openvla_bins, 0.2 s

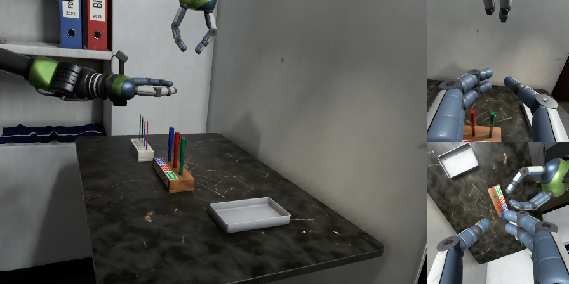R -55 -238 852, -15 96 24, -98 -12 -17, 20, tips 0 -19 145, 12 18 146, -12 18 146. L -113 -131 855, 91 -4 42, 41 30 -86, 17, tips 0 18 146, 12 -16 147, -12 -16 147. Base. Camera 1161, 9 -95 -29

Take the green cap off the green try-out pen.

126 142 132 128 128 128 42 128 128 128 128 128 128 128 128 128 127 142 132 128 128 128 36 128 128 128 128 128 128 128 128 128 128 128 128
